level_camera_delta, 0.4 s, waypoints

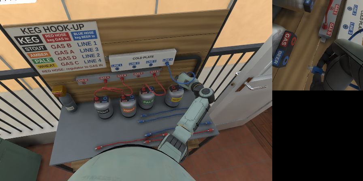R 344 655 652, 37 38 85, -91 -6 42, 5, tips 22 38 129, 24 70 129, 8 54 76, -14 52 67. Base. Camera 953, 0 78 63, 100 0 0

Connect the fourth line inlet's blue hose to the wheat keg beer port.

R499528511500500499495t502512494i502490496m500500500r500500500 B500500500
